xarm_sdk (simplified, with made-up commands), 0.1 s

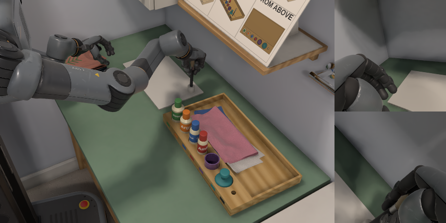R 653 154 106, 5 3 -100, 87 49 5, 2, tips 17 37 123, 25 59 124, 6 53 124, -13 41 58. L 361 289 136, 54 -4 -84, -46 -85 -26, 30, tips 17 -23 124, 26 -70 125, 6 -71 124, -13 -40 67. Camera 261 -930 991, 19 70 -69, 96 -27 -1
right.set_servo_cartesian([653.2, 153.5, 106.3, 177.0, -0.1, 119.3])
right.set_gripper_position(16)
right.move_thumb(16.8, 37.5, 122.9)
right.move_index(24.5, 58.5, 124.5)
right.move_middle(5.6, 53.1, 124.1)
right.move_ring(-13.4, 41.3, 57.7)
left.set_servo_cartesian([361.1, 288.9, 135.9, -162.7, -28.5, -37.0])
left.set_gripper_position(270)
left.move_thumb(16.9, -23.4, 123.5)
left.move_index(25.6, -70.1, 124.8)
left.move_middle(5.6, -70.6, 124.3)
left.move_ring(-13.1, -40.0, 66.7)

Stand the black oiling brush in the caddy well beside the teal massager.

right.set_servo_cartesian([653.3, 153.6, 114.2, 177.0, -0.1, 119.3])
right.set_gripper_position(0)
right.move_thumb(18.0, 46.8, 120.0)
right.move_index(24.4, 53.5, 122.6)
right.move_middle(5.6, 49.6, 122.5)
right.move_ring(-13.2, 41.2, 57.7)
left.set_servo_cartesian([360.9, 289.0, 135.8, -162.7, -28.5, -37.0])
left.set_gripper_position(272)
left.move_thumb(16.8, -22.9, 123.5)
left.move_index(25.9, -70.1, 124.8)
left.move_middle(5.6, -71.1, 124.6)
left.move_ring(-13.2, -40.0, 66.8)
